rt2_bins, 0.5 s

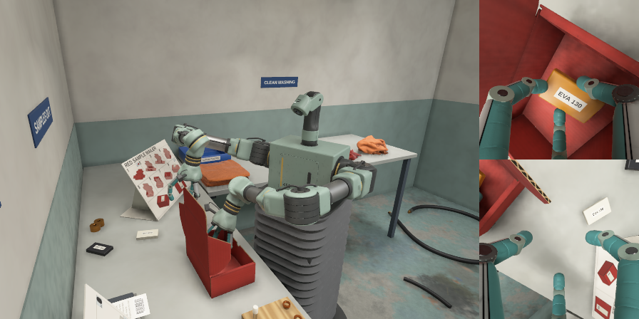R 402 -329 177, 18 -15 -97, -14 -98 13, 80, tips 0 -48 146, 41 24 147, -41 24 146. L 448 -145 60, 46 -19 -86, -74 -62 -26, 48, tips 0 35 146, 22 -13 144, -31 -17 146. Base. Camera 1073 474 701, -74 -59 -33, -63 78 2

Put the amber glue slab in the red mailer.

0 128 128 128 128 128 128 111 128 128 128 128 128 128 128 128 128 130 127 111 128 128 128 170 129 139 131 131 127 129 117 117 133 128 128 128
